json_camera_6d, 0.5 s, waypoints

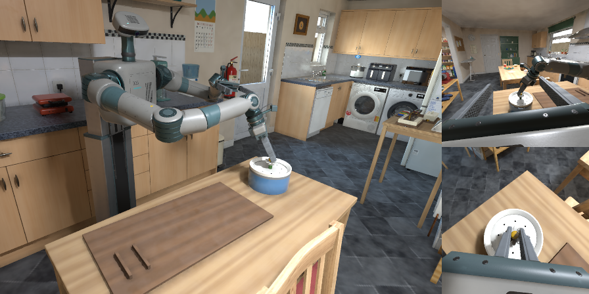R 222 44 1112, 43 85 29, -12 37 -92, 20. L 102 -271 1294, 50 42 -76, -84 3 -54, 128. Base. Camera 583, 6 -92 -38
{"right": {"position": [0.222, 0.044, 1.112], "rotation": [0.894, -0.366, -0.258, -0.115, 0.369, -0.922], "gripper": 0.020}, "left": {"position": [0.102, -0.271, 1.294], "rotation": [0.206, -0.908, -0.366, -0.842, 0.027, -0.539], "gripper": 0.128}, "base": [0.000, 0.000, 0.000]}

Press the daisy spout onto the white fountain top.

{"right": {"position": [0.221, 0.046, 1.113], "rotation": [0.897, -0.359, -0.256, -0.116, 0.369, -0.922], "gripper": 0.050}, "left": {"position": [0.103, -0.271, 1.294], "rotation": [0.205, -0.908, -0.366, -0.842, 0.028, -0.539], "gripper": 0.128}, "base": [0.000, 0.000, 0.000]}
